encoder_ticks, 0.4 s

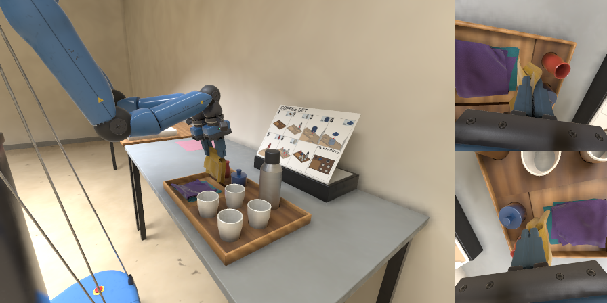R joints -7 17 92 -2 -96 -84, 583 -163 977, 23 0 -97, -97 -1 -23, 2. L joints -32 28 71 -7 -87 -58, 579 -60 955, 24 0 -97, 97 1 24, 7. Torso joints 798. Base. Camera 173 -848 1233, 51 81 -30, 85 -53 2
1971,2245,3092,2029,955,1091,2,1688,2370,2851,1969,1057,1385,7,798,0,0,2048

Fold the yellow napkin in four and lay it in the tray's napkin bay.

1979,2253,3064,2029,980,1082,1,1685,2385,2812,1964,1088,1391,6,798,0,0,2048
